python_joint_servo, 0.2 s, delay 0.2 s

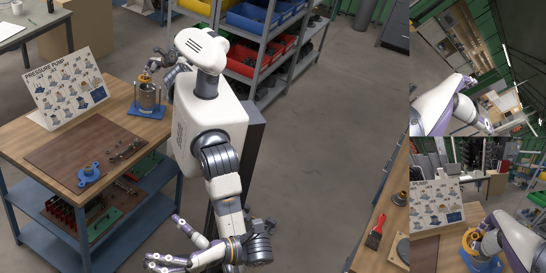R joints -47 22 84 95 67 -57 28, 93 -758 243, 56 5 -83, 9 -100 0, 6, tips 15 31 124, 16 61 125, 7 45 63, -10 42 56, -22 42 51. L joints -9 28 88 133 98 -75 77, 291 477 592, 74 -65 16, -66 -75 2, 96, tips 15 12 123, 21 -106 124, 4 -106 125, -13 -107 122, -28 -104 102. Torso joints 903. Base. Camera 437 986 1324, -29 -72 -63, -95 29 11
right.servo_j([-0.825, 0.387, 1.468, 1.657, 1.162, -0.992, 0.495])
right.gripper.move(0.006)
right.move_thumb(0.015, 0.031, 0.124)
right.move_index(0.016, 0.061, 0.125)
right.move_middle(0.007, 0.045, 0.063)
right.move_ring(-0.010, 0.042, 0.056)
right.move_little(-0.022, 0.042, 0.051)
left.servo_j([-0.160, 0.497, 1.542, 2.326, 1.706, -1.318, 1.343])
left.gripper.move(0.096)
left.move_thumb(0.015, 0.012, 0.123)
left.move_index(0.021, -0.106, 0.124)
left.move_middle(0.004, -0.106, 0.125)
left.move_ring(-0.013, -0.107, 0.122)
left.move_little(-0.028, -0.104, 0.102)
torso.move(0.903)
base.move(0.000, 0.000, 0.000)

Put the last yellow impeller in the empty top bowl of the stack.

right.servo_j([-0.807, 0.390, 1.470, 1.547, 1.223, -0.956, 0.377])
right.gripper.move(0.000)
right.move_thumb(0.017, 0.048, 0.119)
right.move_index(0.018, 0.045, 0.119)
right.move_middle(0.006, 0.045, 0.063)
right.move_little(-0.021, 0.042, 0.051)
left.servo_j([-0.159, 0.496, 1.541, 2.325, 1.705, -1.318, 1.343])
